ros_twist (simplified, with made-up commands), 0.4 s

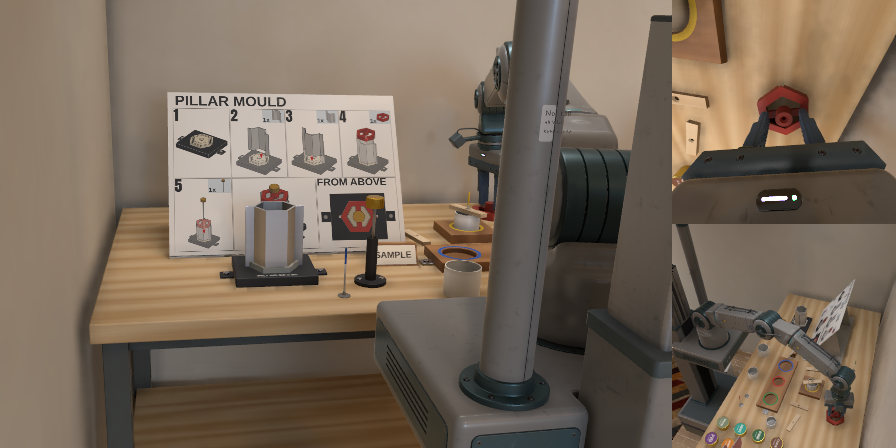R 751 -189 853, 2 -8 -100, 97 24 1, 42. Base. Camera -692 461 1239, 94 -20 -28, -20 -98 4

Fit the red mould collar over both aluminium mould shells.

twist: {linear: {x: 0.000, y: 0.000, z: -0.006}, angular: {x: -0.01, y: 0.00, z: 0.00}}
gripper: {position: 0.002}
cmd_vel: {linear: {x: 0.000, y: 0.000}, angular: {z: 0.000}}
